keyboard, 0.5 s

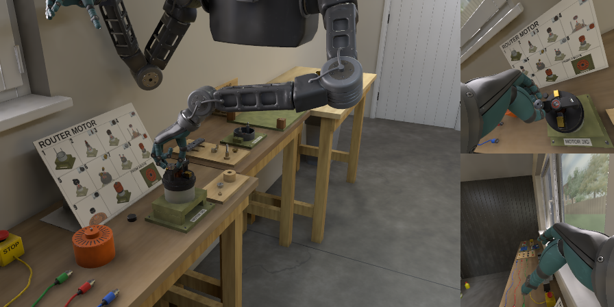R -405 123 1182, 22 62 -75, -74 -39 -54, 96, tips 15 -12 123, 21 106 124, 4 106 125, -13 107 122. L -172 521 1125, 0 100 0, 99 0 -14, 25, tips 15 -27 124, 23 -67 126, 6 -67 125, -10 -40 66. Base. Camera 1548, 0 40 92, 100 1 0

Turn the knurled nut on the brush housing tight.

L> s1 q55
